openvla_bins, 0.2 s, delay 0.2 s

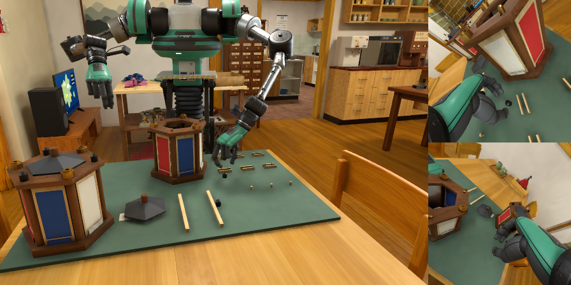R -360 -131 948, 1 94 34, 36 31 -88, 16, tips 15 31 125, 24 62 125, 6 62 125, -10 40 66, -21 39 60. L 41 69 988, 0 94 34, 91 -14 40, 34, tips 15 -22 124, 23 -72 125, 6 -71 126, -10 -40 66, -22 -39 60. Base. Camera 468, 0 -94 -34

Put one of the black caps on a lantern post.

128 128 128 128 128 128 42 128 128 128 128 128 128 128 128 128 128 128 128 128 128 128 128 130 128 129 127 128 93 128 128 128 128 128 128 128 128 128 128 128 128 128 128 128 128 128 128
